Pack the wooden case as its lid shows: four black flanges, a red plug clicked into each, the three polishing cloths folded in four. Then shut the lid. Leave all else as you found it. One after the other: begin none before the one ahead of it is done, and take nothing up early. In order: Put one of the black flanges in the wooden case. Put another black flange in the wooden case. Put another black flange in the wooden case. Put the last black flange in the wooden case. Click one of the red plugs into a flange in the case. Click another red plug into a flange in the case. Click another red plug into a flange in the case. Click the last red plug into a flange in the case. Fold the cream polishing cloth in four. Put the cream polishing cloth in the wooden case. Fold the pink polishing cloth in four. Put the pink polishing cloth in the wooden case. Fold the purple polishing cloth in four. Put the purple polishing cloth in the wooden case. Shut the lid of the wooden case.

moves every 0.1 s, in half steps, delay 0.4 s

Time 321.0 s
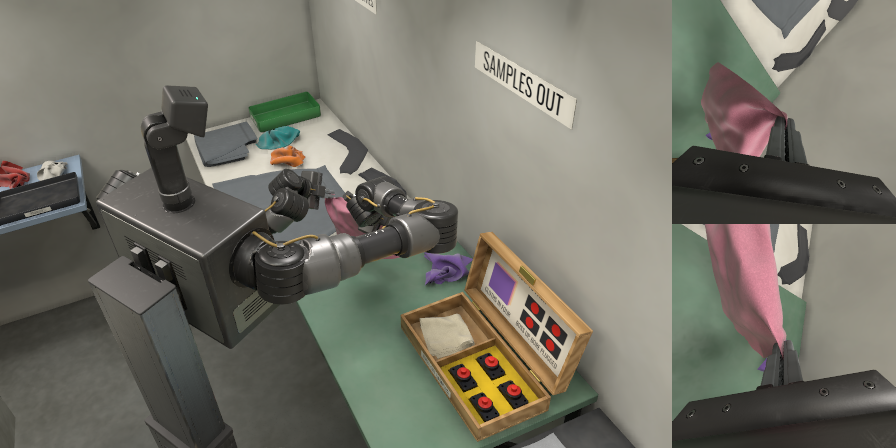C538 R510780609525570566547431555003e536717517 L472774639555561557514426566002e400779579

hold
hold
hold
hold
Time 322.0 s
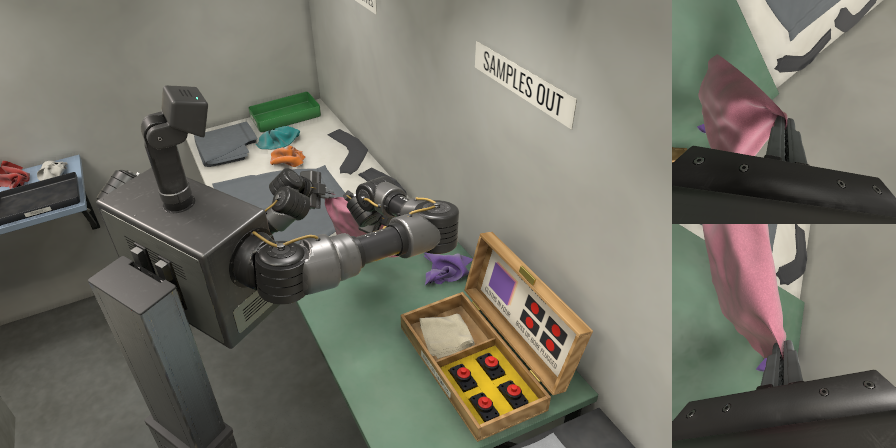C538 R510780609526570567547431555003e536716517 L472774639554562557509428569002e401779578

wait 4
Re497532491
Re495564483
Re489580480
Re485576483
Re478574488
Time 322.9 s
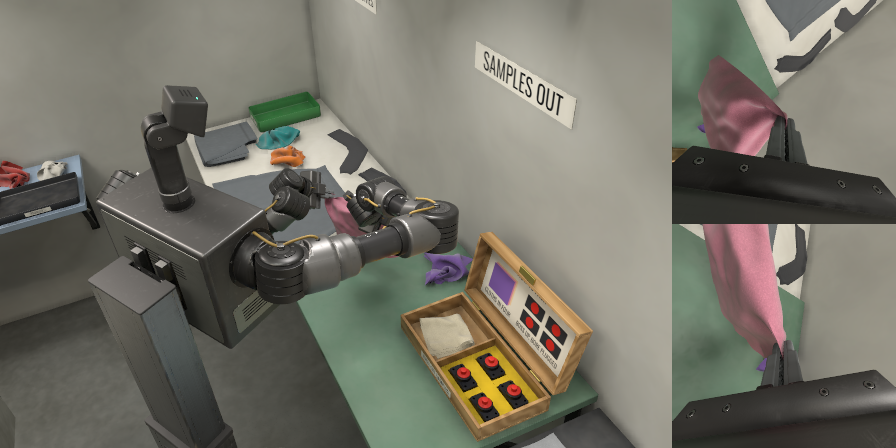C538 R510780609525570567547431555003e536719517 L472774639554562557509428569002e401779578

Re473576489
Re467576492
Re462572496
Re458570497
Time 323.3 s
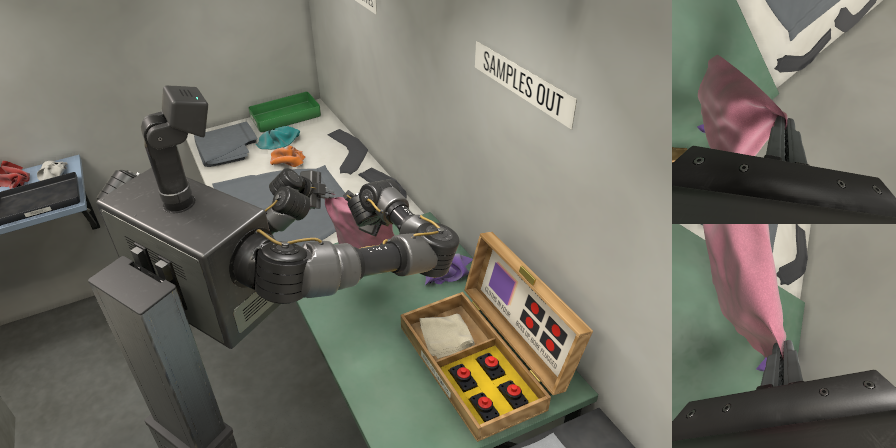C538 R510780609525570567547431555003e533734513 L472774639554562557509428569002e401779578

Re453568500
Re449566504
Re444564507
Re440558510
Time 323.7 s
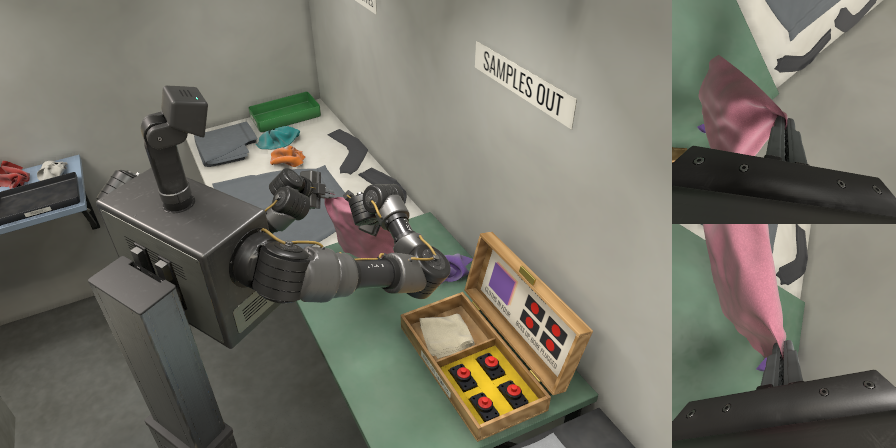C538 R510780609525570567547431555003e526749512 L472774639554562557509428569002e401779578

Re435554513
R500498500e431550515
Re430544517
hold
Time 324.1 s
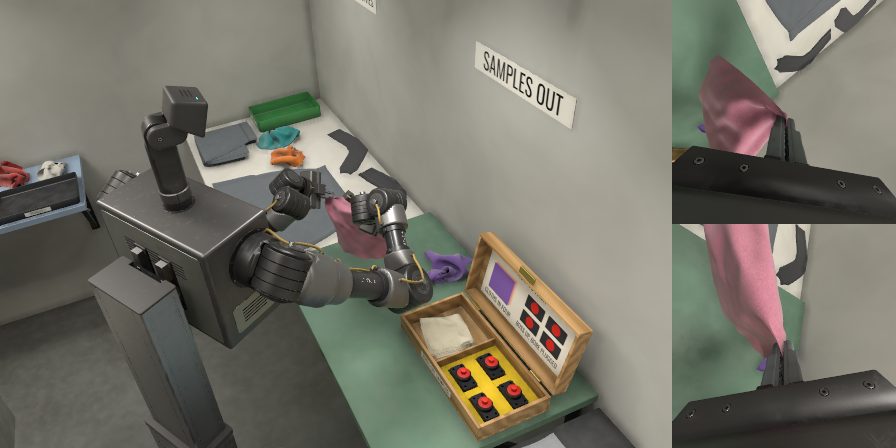C538 R510780609525570567547431555003e515762513 L472774639554562557509428569002e401779578

Re481512505
hold
hold
R500500500
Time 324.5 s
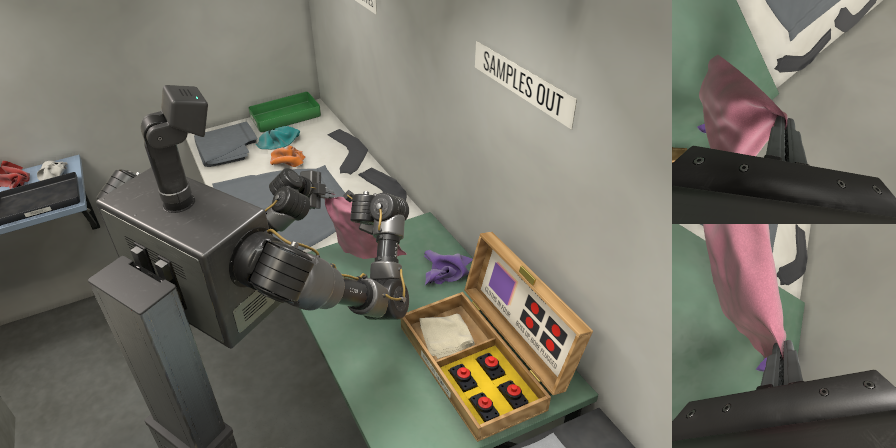C538 R510780609525570567547431555003e502770516 L472774639554562557509428569002e401779578

hold
hold
hold
hold
hold
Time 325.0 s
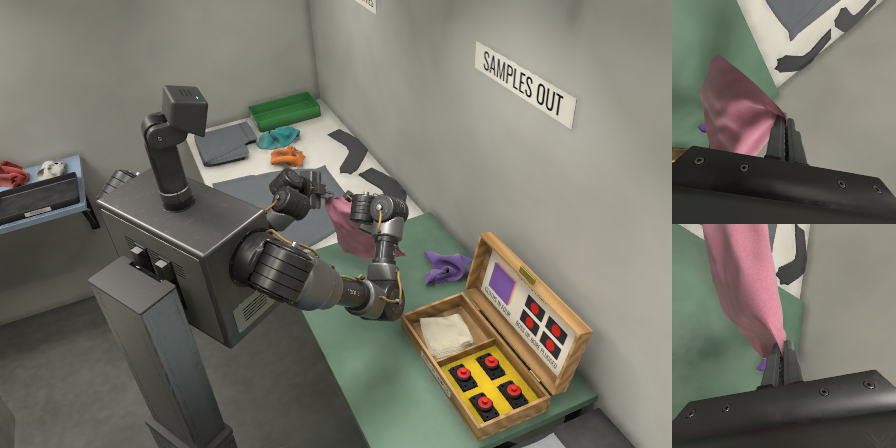C538 R511780609526570567547431555003e502771516 L472774639554562557509428569002e401779578

R498496502500502498500e510494500 L498500500
R493490503502502498500e524482500 L496502501502502502500
R489480504505504497500e550460502 L494506501505504507500
R483470505507504497500e572432508 L494508501509506510500
R476462508507506495500e592392521 L492512501510510512500
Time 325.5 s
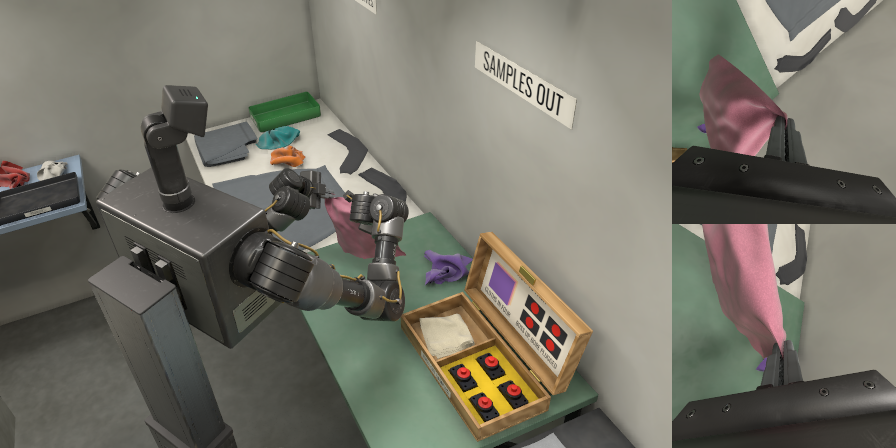C538 R510779609526570567547431554003e502770516 L472774639554562557509428569002e401779578

R472456510509508495500e593352538 L488514500514512514500e484510499
R472454510509510493500e578320558 L486514500515514517500e485510495
R472452508507510493500e547300573 L484514501515514517500e488510490
R472448508507510493500e508288585 L484516501515514519500e485510493
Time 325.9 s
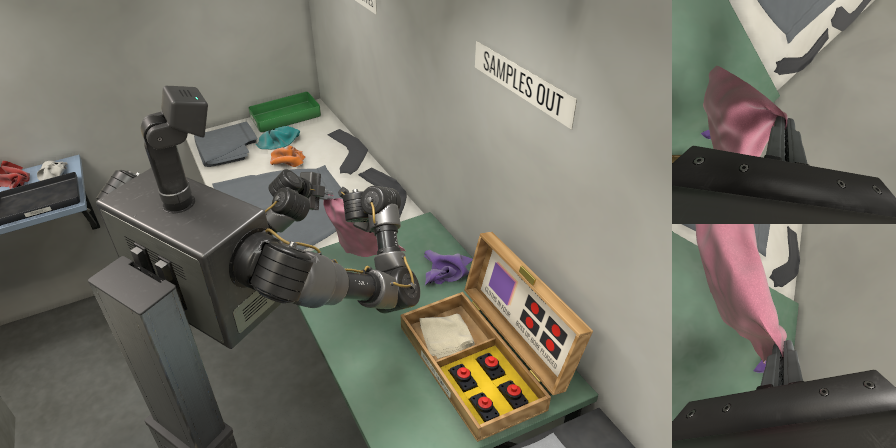C538 R507774610531566569547427549003e516757518 L471776639553562558517425564002e399780579

R472448508507512493500e469294586 L484516501515514519500e485510491
R474448508509512493500e437310585 L486514502515514519500e485510493
R477452506507512493500e417340573 L486514500513514516500e486512488
R479458505507510495500e416378557 L488512500514512514500e487512492
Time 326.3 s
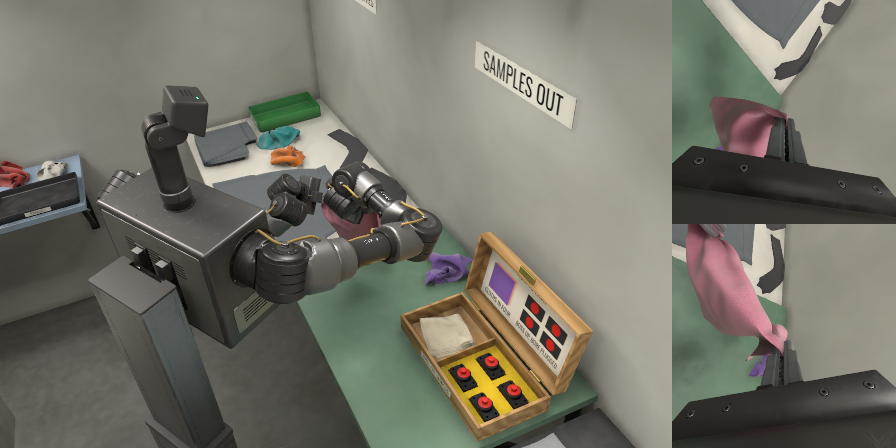C538 R501764612538559571546421541003e526719531 L468779639551562559532422554002e396782577

R483464505507510495500e422410542 L490510500512508512500
R489474502505506497500e445446525 L494508501507506509500
R496484501503504496500e467468515 L498506502503504507500
R500492500e485484506 L498506502
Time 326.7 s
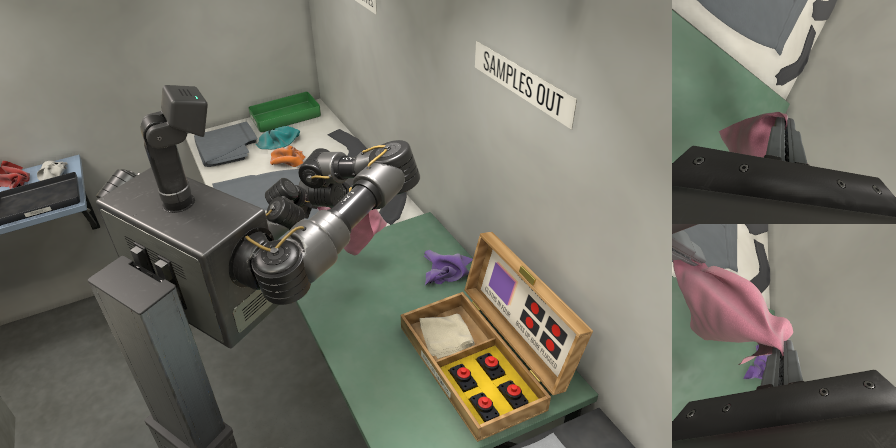C538 R496754614546553571545417532003e512686546 L465782640550562561546422542002e393784575

hold
hold
hold
L497504504
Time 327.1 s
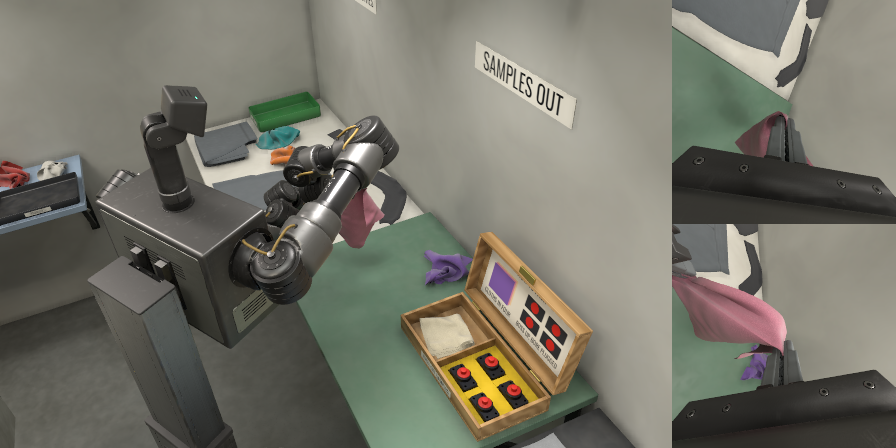C538 R494751614550550571544415529003e503678550 L464782639550562561551422537002e392784576

hold
hold
hold
hold
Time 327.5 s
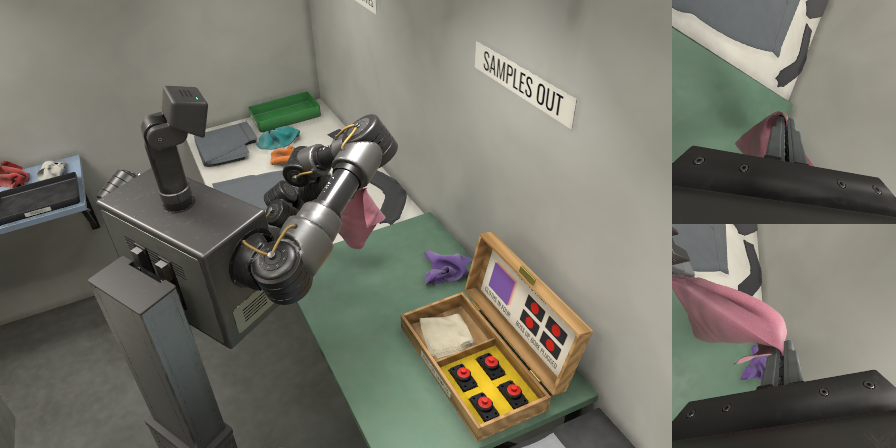C538 R494751614550550571544415529003e503678550 L464782639550562561551422537002e392785576

hold
hold
hold
hold
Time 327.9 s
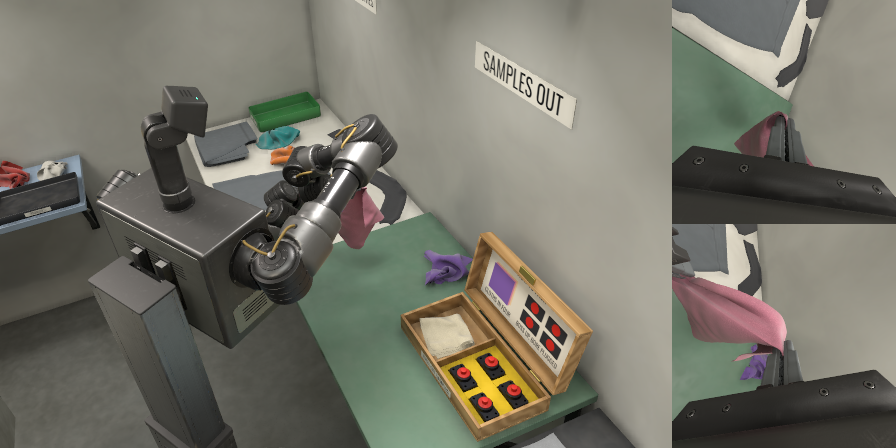C538 R494751614550550571544415529003e503678550 L464782639550562561551422537002e392785576

hold
hold
hold
hold
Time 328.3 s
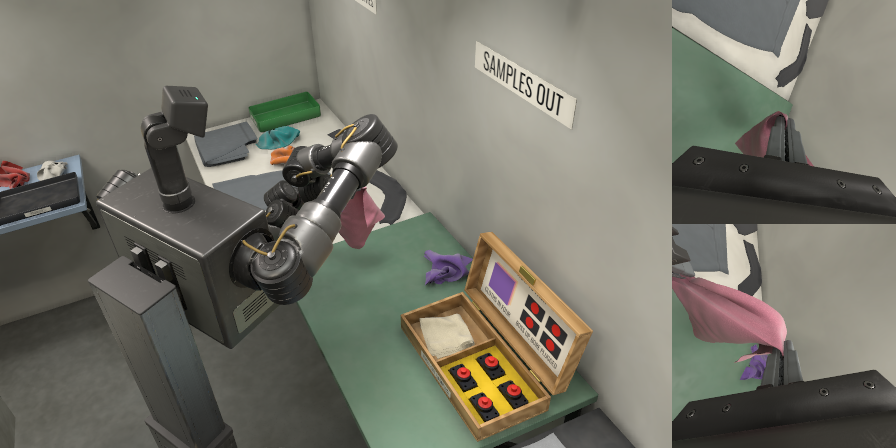C538 R494751614550550571544415529003e503678550 L464782639550562561551422537002e392785576

hold
hold
hold
R502502500 L499504506
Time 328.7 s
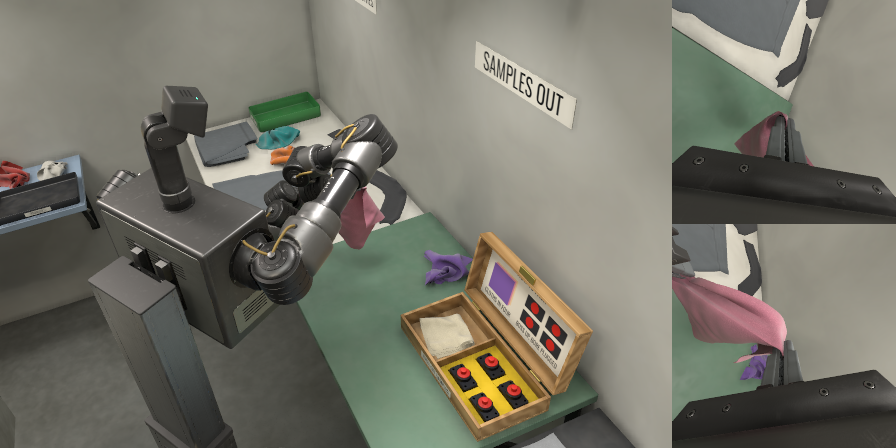C538 R494751614550550571544415529003e503678550 L464782639550562561551422537002e392785576

R506508503500498502500e505492495 L499506508
R512518510e509496493 L502506514
R516526515497496504500e520506489 L503506521
R521540520495494505500e539536484 L506506527
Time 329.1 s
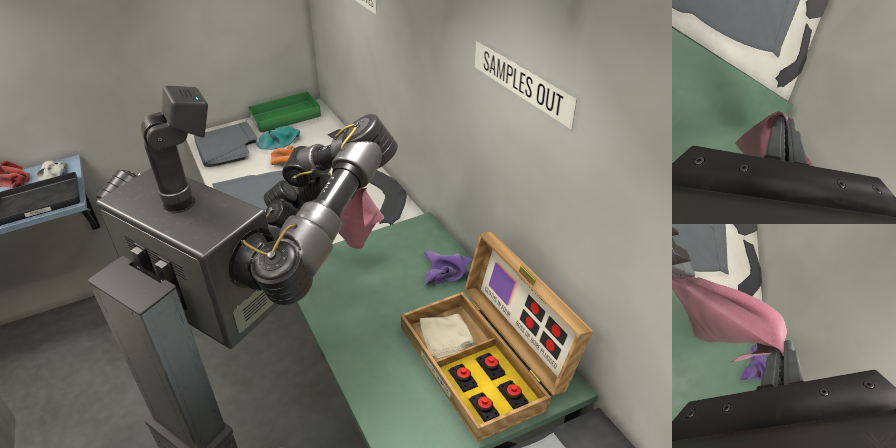C538 R494751614550550571544415529003e503678550 L464782639550562561551422537002e392785576

R526550525493494505500e551546476 L509506530500500502500
R528558527493492505500 L511504532
R528560529493492505500 L511504532500500502500
R528560529493492505500 L509504532
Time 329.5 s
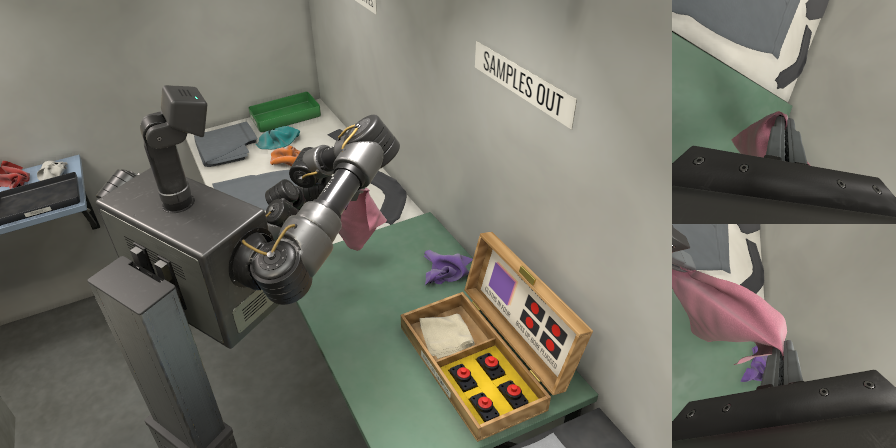C538 R497757618548552571545416531003e506679548 L465783643549562561551423537002e391785576

R528560529493492507500 L509502532500500502500
R526560529493492507500e517536493 L511504530
R526558527493492505500e508532499 L512506528
R526556527493492503500e509540497 L512510528498500502500
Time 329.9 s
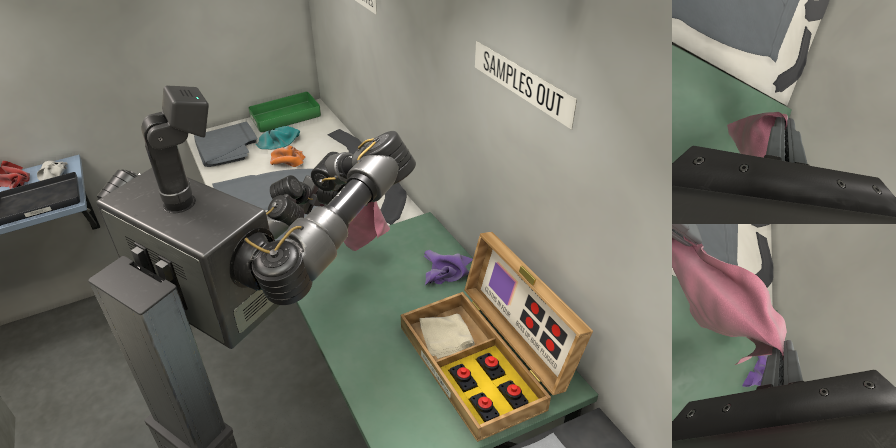C538 R503768624543557570546420538003e514689545 L467785650548563561552424538002e393784577

R524554526495494503500e509548495 L510512526
R522550526497496504500e507556495 L512518522498500502500e504494511
R518550523497498504500e505558497 L511522520498500502500e497498520
R516548523e498554500 L511524520495500503500e501496516
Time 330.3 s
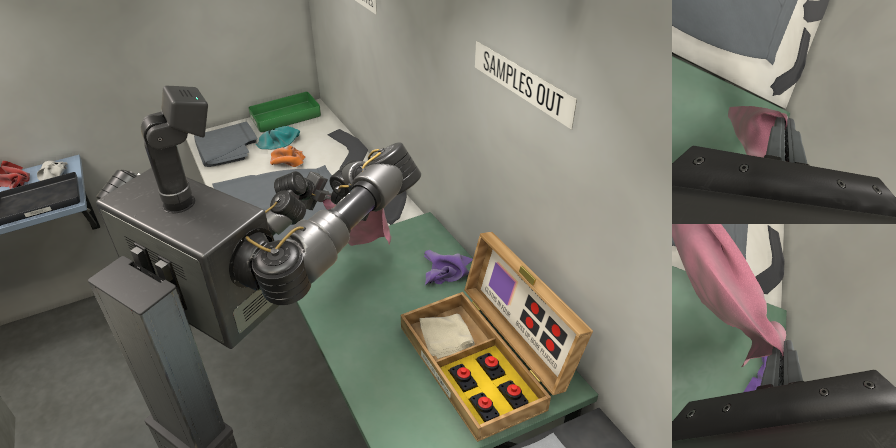C538 R509780629538562568547423544003e516696544 L470786656547564561553425539002e396782578

R516546523498500502500e489544506 L511526518495500503500
R515544521e484538510 L510528516
R512542514498500502500e482534511 L506528511497500504500
R503542505497500504500 L500530502495500503500
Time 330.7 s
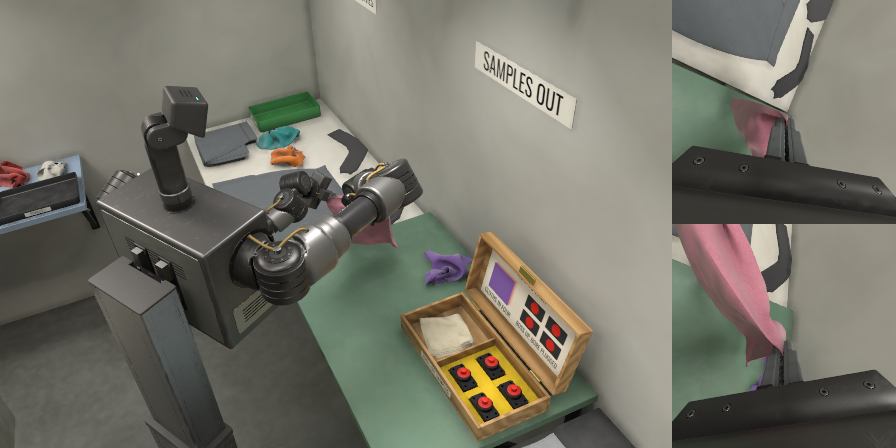C538 R513790635535564568548425546003e516706544 L472790661546566559554427541002e397781580

R495542495495500505500 L493532493493500505500
R485542481490500509500 L481536479491500507500
R477542470486500510500 L475538467488500508500
R470540461484500512500 L466540458488500510500
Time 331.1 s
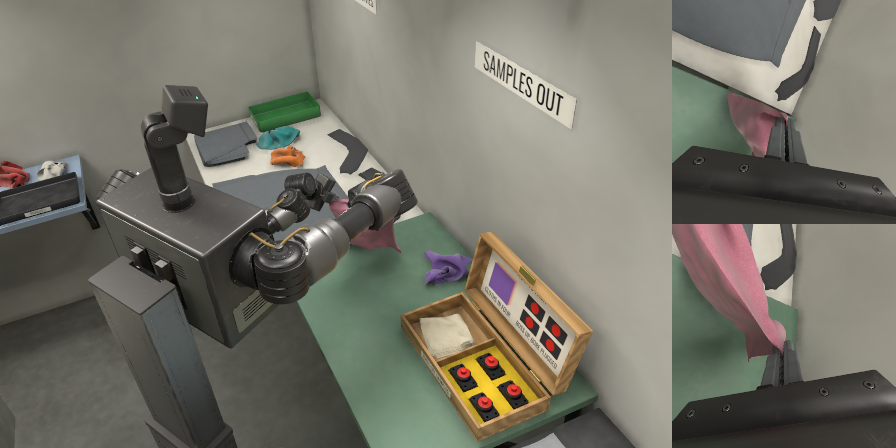C538 R515799638534566566549427547003e513713546 L474796663544569557556429543002e399779580

R465540456484500513500 L463540453488500510500
R461540453484500513500e503508496 L462542451486500512500
R460542451484500512500e500508498 L462542451486500512500
R461540453484500512500e501512496 L462542451486500510500
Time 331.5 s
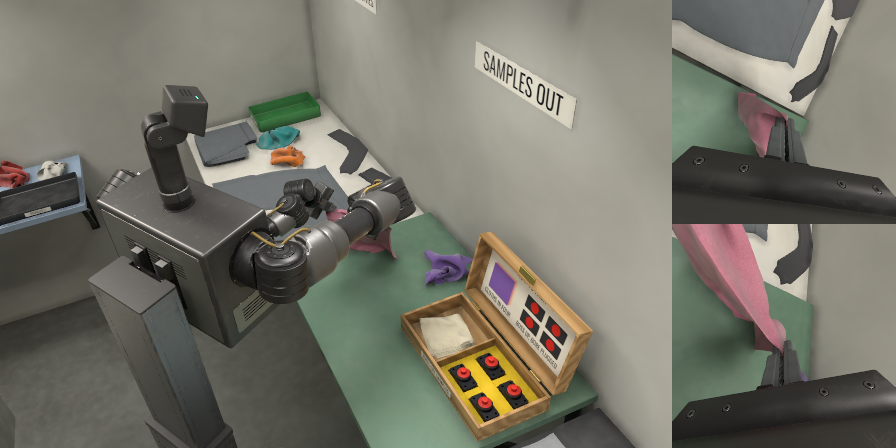C538 R511808633530574561554434553003e513718545 L469804657540575552559435548002e396782577

R461540453484500513500e501514496 L462540451486500510500
R463538453484500513500 L463540453486500510500
R463538453484500512500 L463540453486500512500
R465536454484500512500 L463540453486500512500
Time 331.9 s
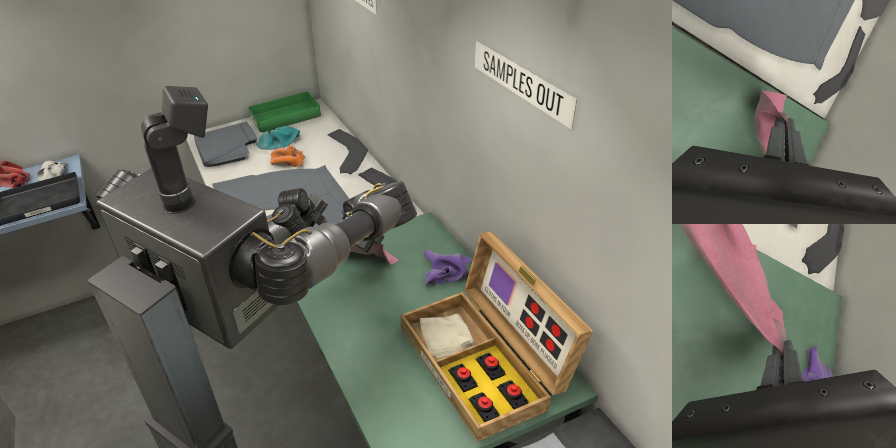C538 R503816623523582552559446560003e513720544 L461813647535582545564444553002e389786576

R463536455484500513500 L465536456486500512500
R465534456484500513500 L465536456486500512500
R467532456486500512500e496514497 L465536456486500512500
R466532458486500512500 L466534458484500512500
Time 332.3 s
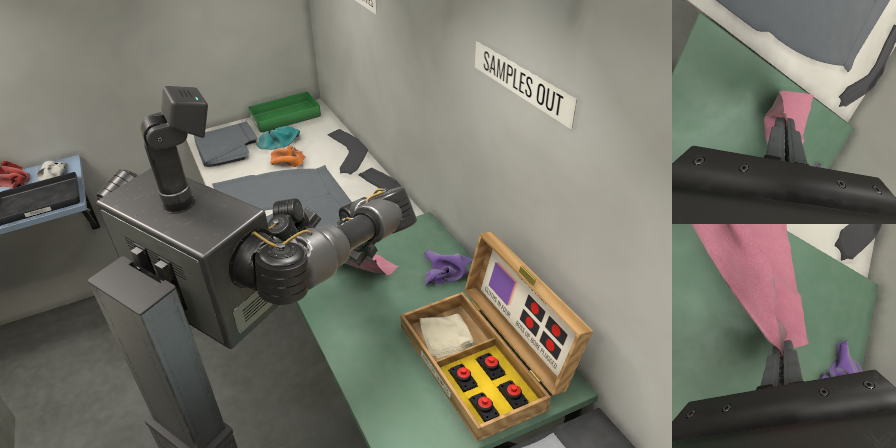C538 R495824613516589543563458565003e513724543 L453821637528588537567454558002e382789576

R466532458486498512500 L468532460486500510500
R471526465488498510500 L473528465488500508500
R478520472490500509500 L478522472490500509500
R485514481493500505500 L485516479493500507500
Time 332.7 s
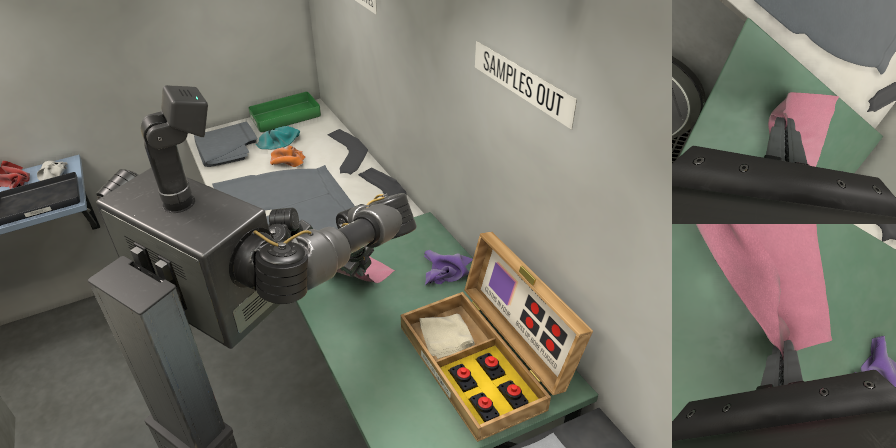C538 R488831604508594533566471569003e513727542 L446828628521594528571466562002e376790577

R492508488495500503500 L490510488495500503500
R495504495
R498500498 L498500498
hold
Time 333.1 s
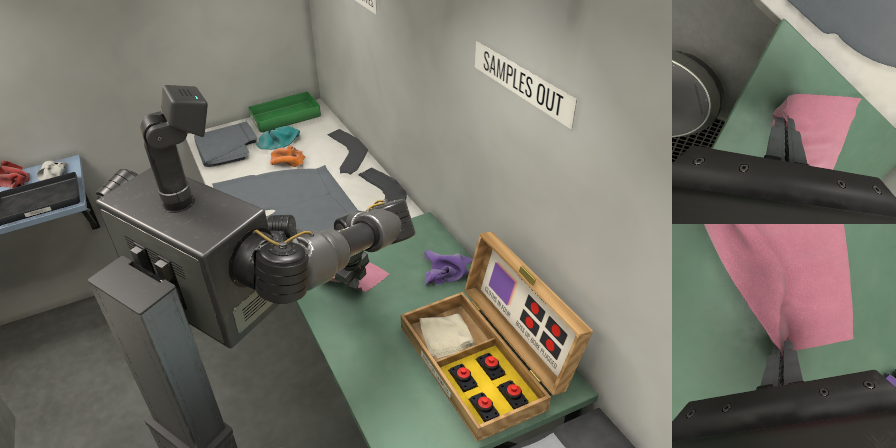C538 R484836598502596526567479571003e512730541 L441833622516596522572474564002e372791578

hold
R500500500
R500500500500500500510 L500500500500500500510
R498500498500500500504 L500500500500500500505
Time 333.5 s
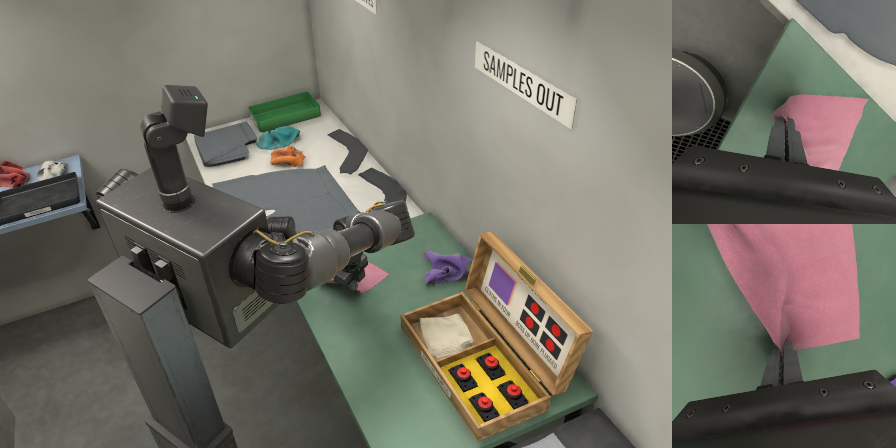C538 R483836598501597525567480571003e512731541 L441834621515597521572474564002e372791578

R497498495500500500512 L498500498500500500513
R497498495
R495498495500500500529 L496500497500500500528
R493496491 L497498495
R493488491500500500513 L495492495500500500513
R495476491 L496478497
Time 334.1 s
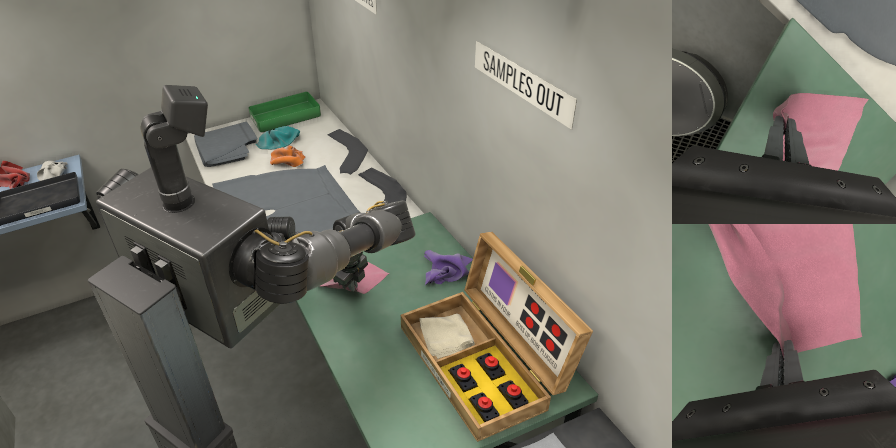C538 R482836597502597526567480571014e512731541 L441834621516596521572474564015e372791578

R497464493500500500504e512470502 L496466499498500500503
R501452496 L496454501
R506454499498494498500 L499456508500504502500
R515466505497484495500 L507468517499510504500
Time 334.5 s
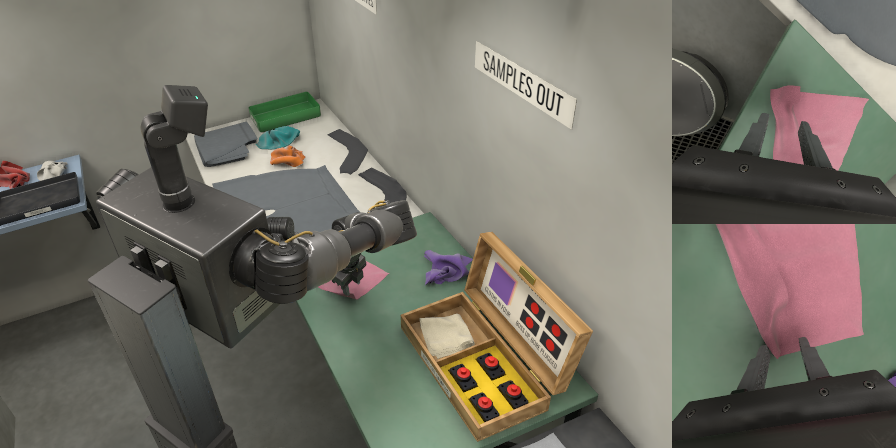C538 R481832595502597526568480571046e514729540 L440831620516596521572474564045e369790581

R523480508495476491500 L514482525499516504500
R529488511496470489500 L519490530499520504500
R530492513496466489500 L521494534501522506500
R530494513494466489500 L520496536501522506500
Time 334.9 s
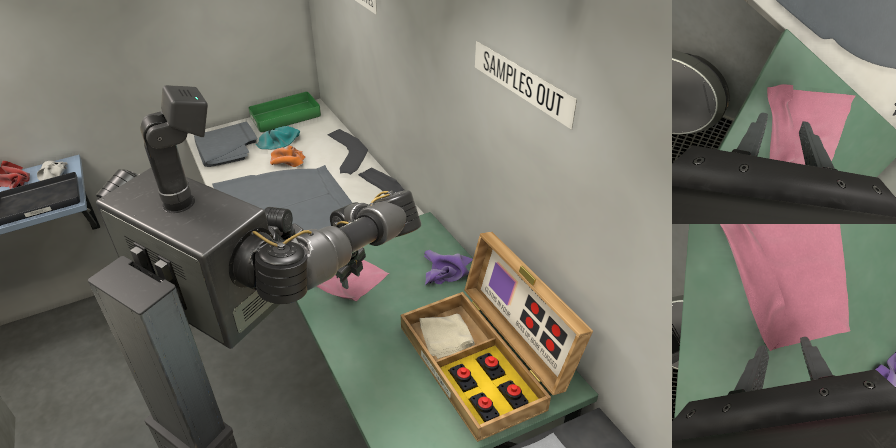C538 R482825595502597525564480574046e516722541 L440824622515597521574475562045e368787592

R530494515494466489500 L520496536501522504500
R530492515496468489500 L520496536501522504500
R532492513496468489500 L521494534501522504500
R530492513496468489500e497494504 L521494534501520504500
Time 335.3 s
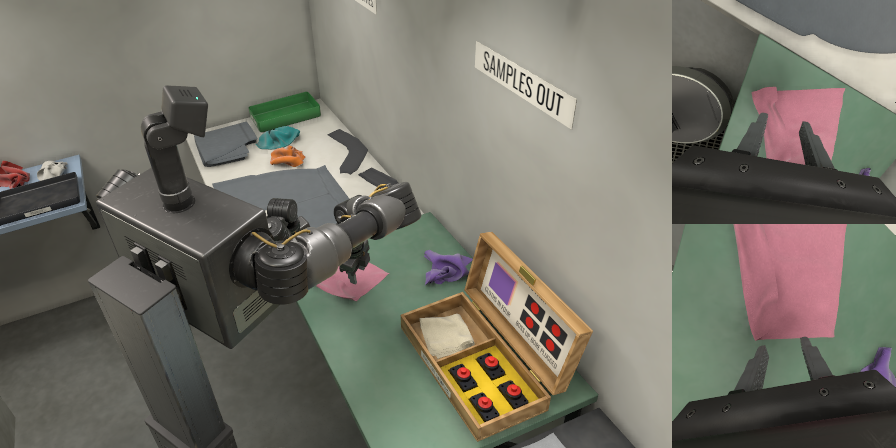C538 R489823598504597522543478587046e515718543 L444822629514597518584478550045e375786590

R526494512496472489500 L517496531501518504500
R521496510497476491500 L514496527501516504500
R515496507499482494500e500502500 L511496518501512504500
R512498504499488496500e503510496 L508498512502508502500
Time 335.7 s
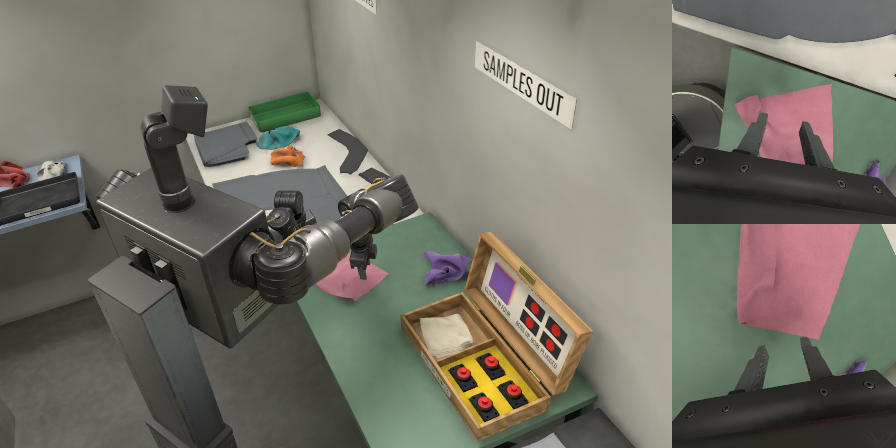C538 R495821601507598520520479596046e514715544 L448821636514598517591481536045e382784589

R506498501498494498500e503510494 L503498505
Re500504500
hold
hold
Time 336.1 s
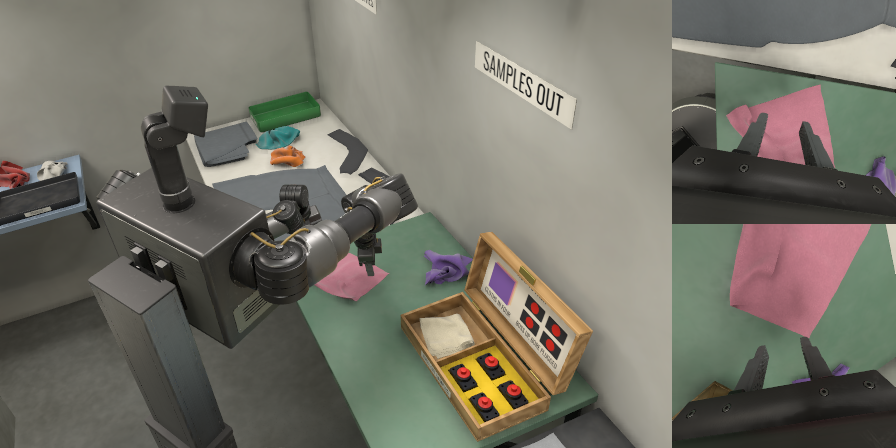C538 R499821602509598519506480598046e514715544 L451821640513598516595483528045e387782590

L500500502
R500500500
Re508522487
Re511540482
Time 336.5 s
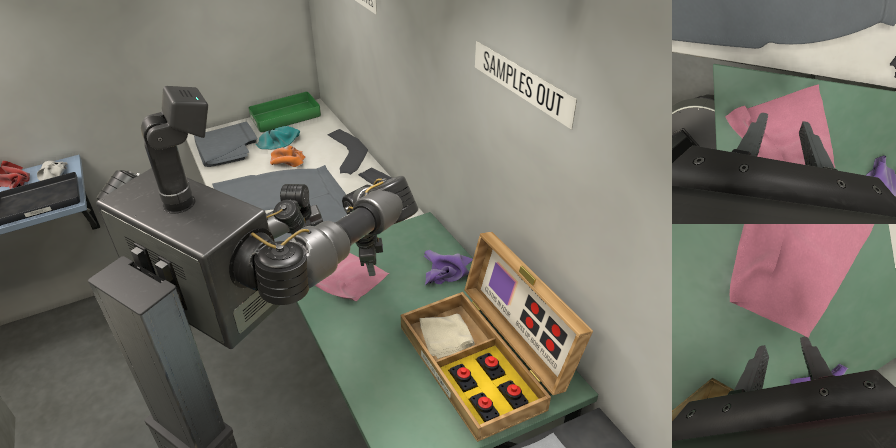C538 R499821602509598519505480598046e514716544 L451821640513598516595483527045e387782590

Re512552476
Re508554475
Re506554475
Re499554480
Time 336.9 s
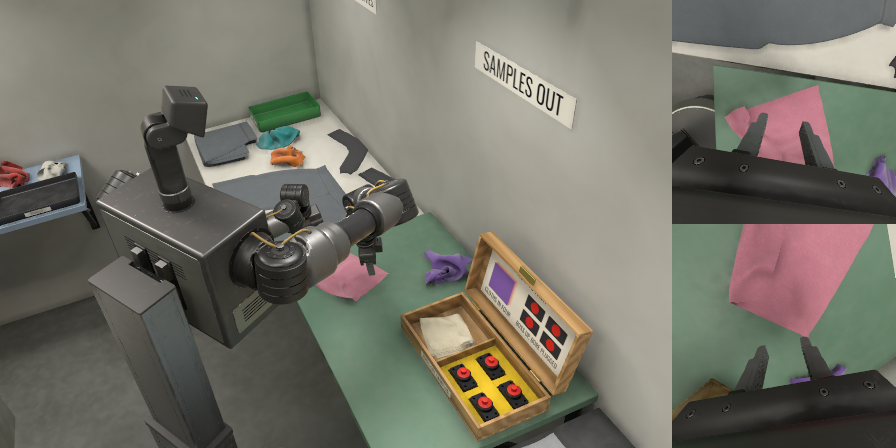C538 R499820602509598519505480598046e515720542 L451821641513598516595483527045e387782590

Re498554477
Re493552481
Re489552482
Re485552483
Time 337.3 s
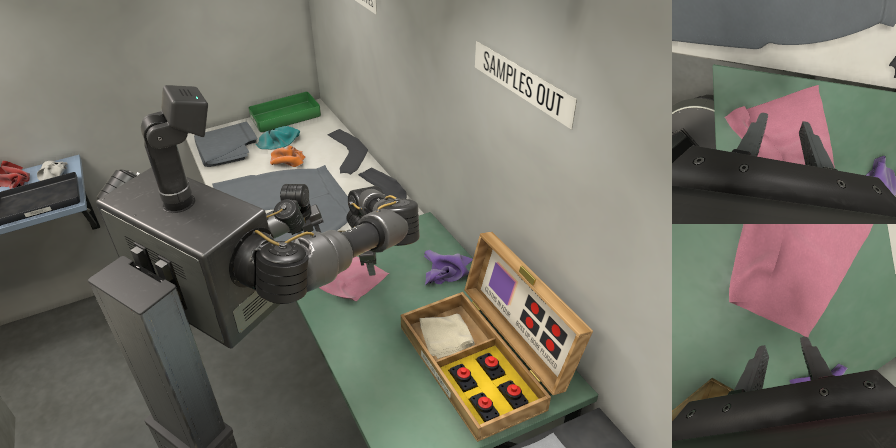C538 R499820602509598519505480598046e516731538 L451821641513598516595483527045e387782590

Re482550485
Re480548487
R500502502e481536493 L500500502
R501502504e489510502 L503500505498502502500
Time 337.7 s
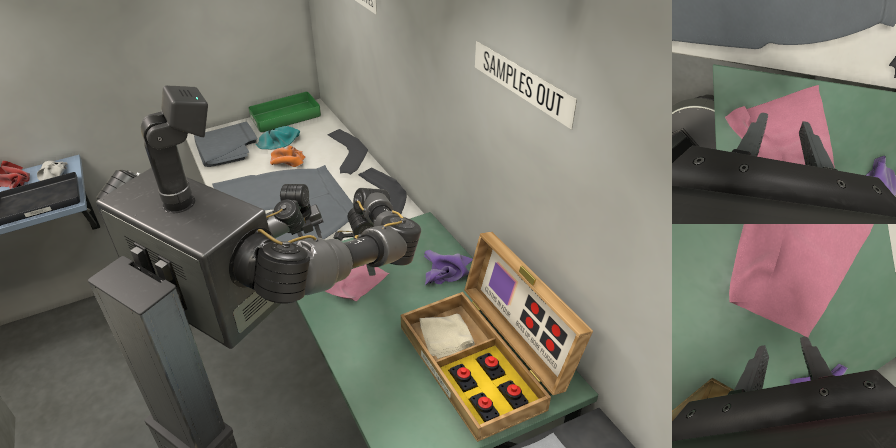C538 R499820602509598519505480598046e514741534 L451821641513598516595483527045e387782590

R506502511496498501500 L510500512497506504500
R511500518493496503500 L519502519495510505500
R514502527491496505500 L526504529493512507500
R520504536489496504500 L532504538490516509500
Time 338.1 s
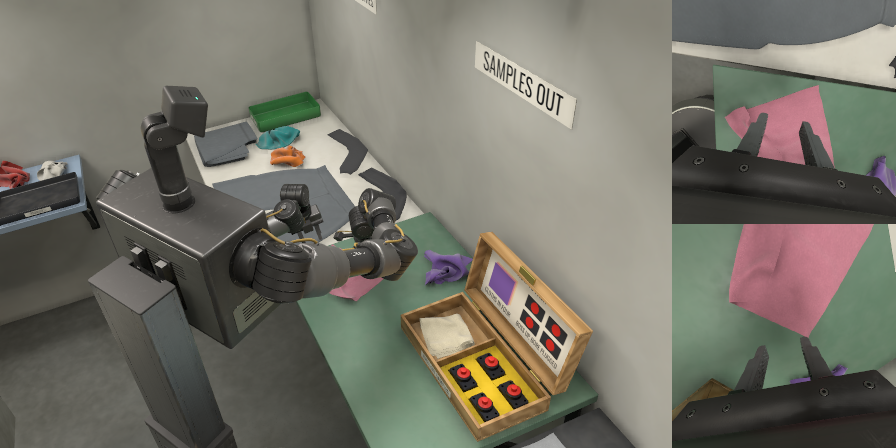C538 R499821603509598519505481598046e511748532 L451821641512598516595484527045e388782590

R520504538487494504500 L534502538490516509500
R515502531489496504500 L529502531493514507500
R515496529494498501500e445466552 L520500524495510505500
R519492530496498499500e434460554 L517500519497508506500
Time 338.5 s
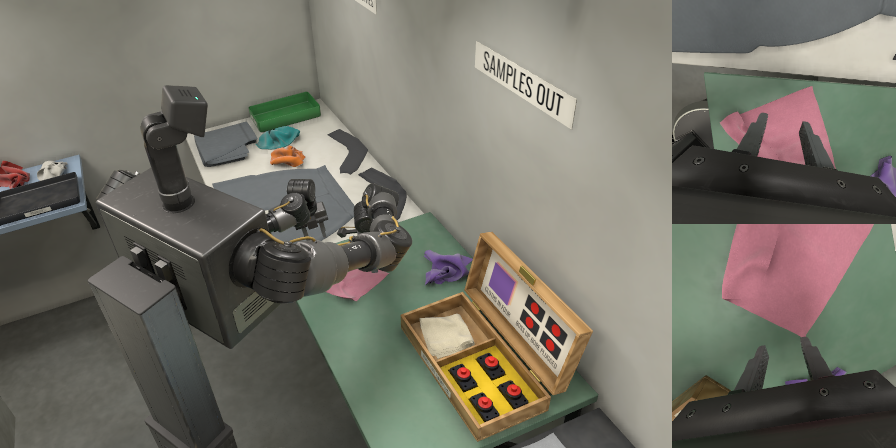C538 R502821608505599513502487599046e506742540 L456821647509599510598490519045e397775592

R511500520496496501500e433462550 L517500519497508506500
R502506512494496501500e465480525 L517500517495508503500
R505508507494498501500e498502500 L513500516495508503500
R511504508493498503500e507504495 L514500514497506504500
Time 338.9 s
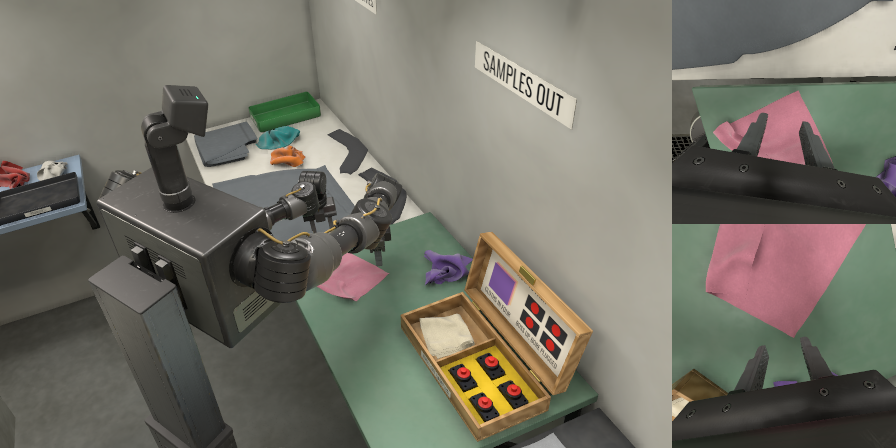C538 R506821615503600507500493600046e494734552 L462822653504600504599496511045e406766596

R511502510494498501500 L514500512497506504500
R503502507496498501500 L511500510498504502500
R503502507498500500500 L505500509498504502500
L501500504
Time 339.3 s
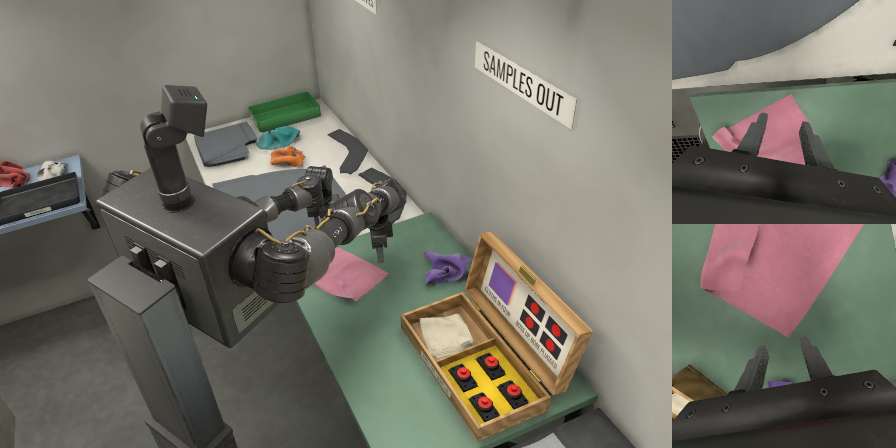C538 R507822617501600503498497600046e490731555 L464822656501600501600499506045e412758600

R502500502500500500500
hold
hold
hold
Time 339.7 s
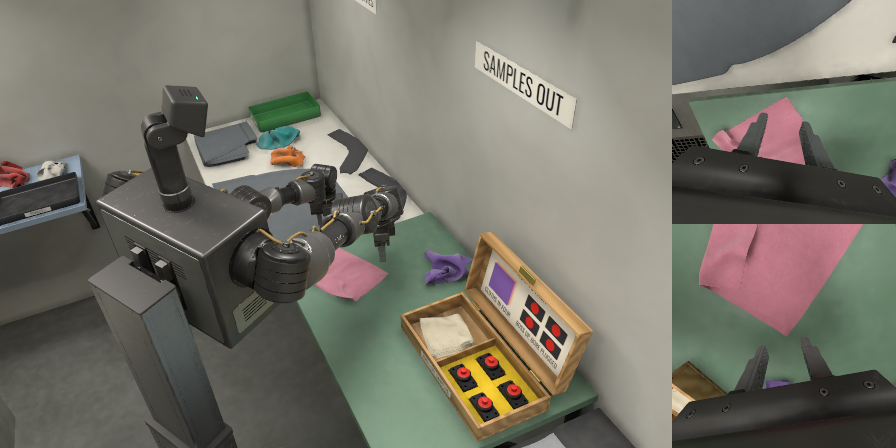C538 R507822618500600500497500600046e490733554 L466822658500600500600500503045e414752604

R500508500e500512500 L498508500e498514498
R500524500e500526500 L498524500e498530498
R500542500e500542500 L500542500e498544498
R500554500e498554498 L502554500e500546500
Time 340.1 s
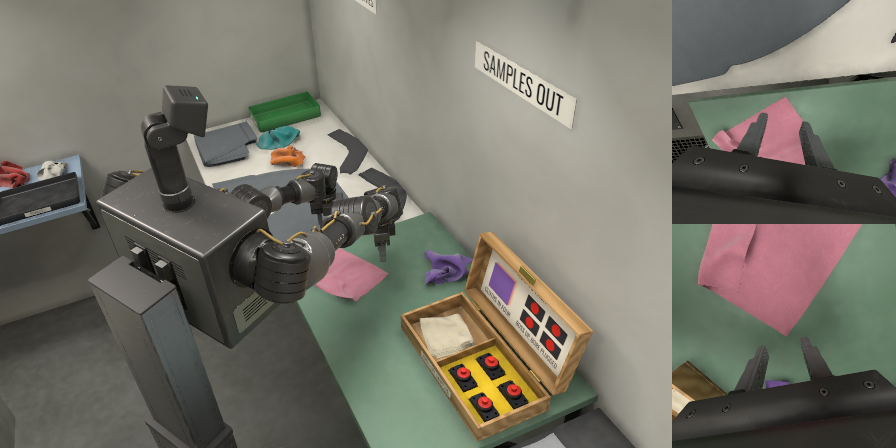C538 R508822618500600501497499600046e490733554 L466822657500600500600500503045e414752603

R500560500e497560495 L502560500e502544500
R500552500e498554498 L500552500e502544500
R500546500e498548500 L500546500e500546498
R500540500e500542502 L500542500e498548498
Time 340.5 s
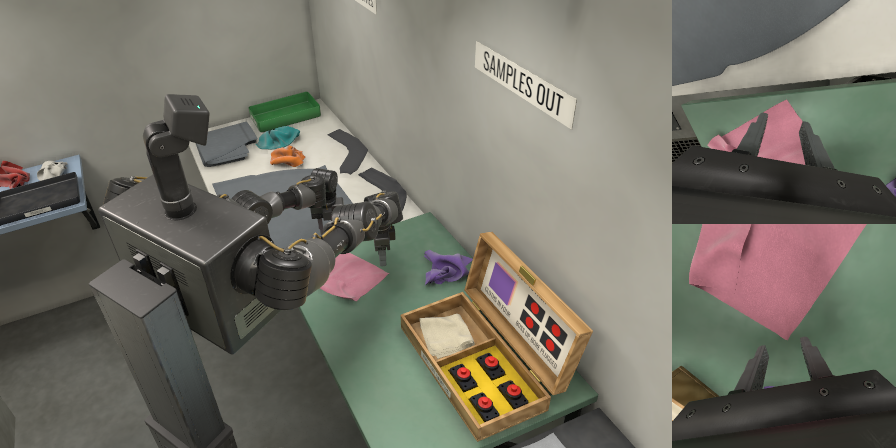C538 R508830618500600500497500600046e490741554 L466830657500600500600500503045e414760603

R500532500e501534504 L500532500e498550498
R500516500 L500516500e498532498
R500504500 Le498512498
hold
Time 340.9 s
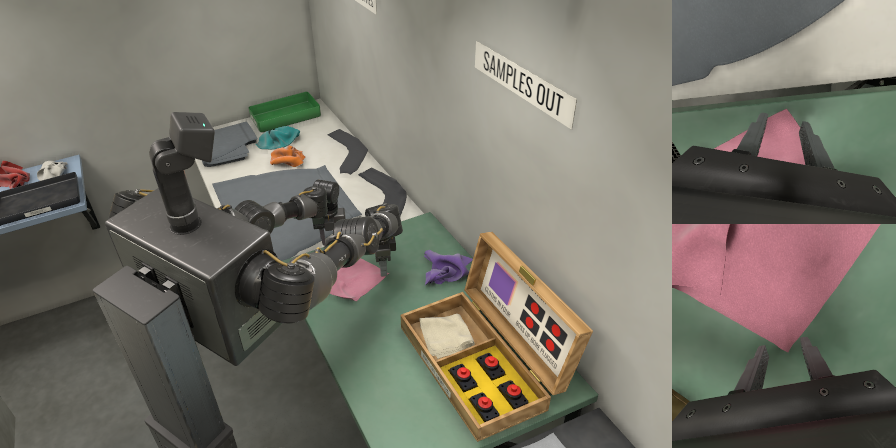C538 R508841618500600500497500600046e490751554 L466842657500600500600500503045e414769604

hold
hold
hold
R500502500 L500502500
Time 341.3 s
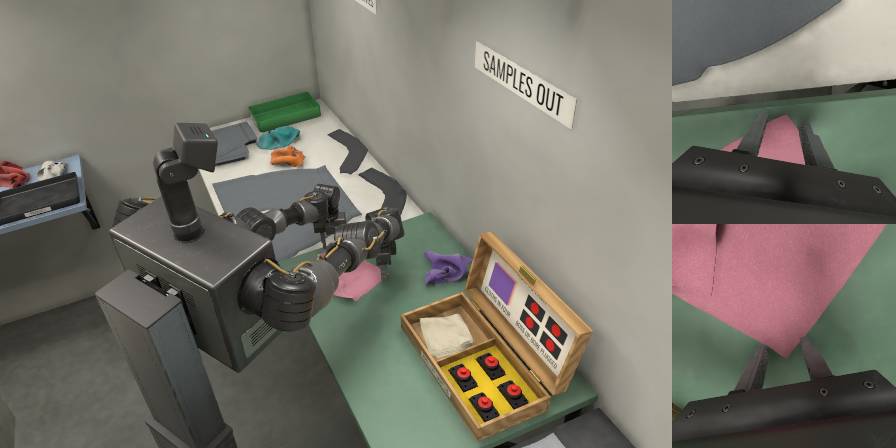C538 R508842618500600501497499600046e490753554 L466843657500600500600500503045e414773603

R500504500 L500504500
L500504500
R500504500 L500504500
R500506500 L500506498
